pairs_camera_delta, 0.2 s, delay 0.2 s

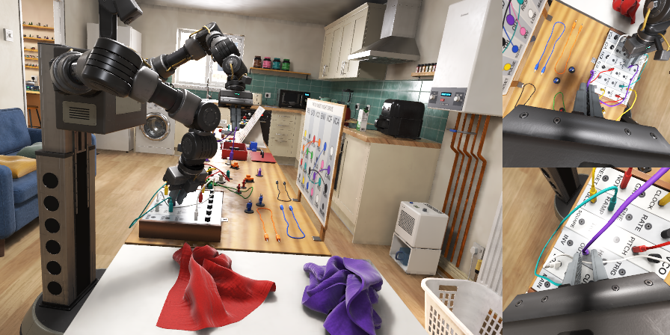R -222 97 1004, -42 74 53, 71 -10 69, 19. L -52 -134 1136, 2 98 -19, -96 -4 -26, 2. Base. Camera 1215, 10 -97 -23

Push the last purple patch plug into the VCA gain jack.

R: position x=+5 y=-10 z=-6 rotation rx=-0.1 ry=-0.1 rz=+0.1 | L: position x=+0 y=+0 z=+0 grip=-2 | base forward=+0 left=+0 turn_left=+0.0
